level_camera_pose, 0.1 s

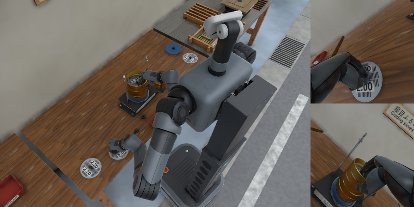R -59 1063 897, -30 93 19, -82 -36 44, 23, tips 17 27 123, 25 67 125, 6 66 124, -14 68 121. L -210 1255 562, 1 100 2, 96 0 -28, 12, tips 16 -32 124, 25 -60 125, 6 -62 125, -13 -55 121. Base. Camera 1274, 0 82 58, 100 0 0
R485766474470593519418464544023t500500500i500500500m500500500r500500500 L447814391501600502596500472012t500500500i500500500m500500500r500500500 B500500500

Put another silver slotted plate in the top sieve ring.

Rr500499500 L447814390501600501596500472000t502482494i499509496m500507498
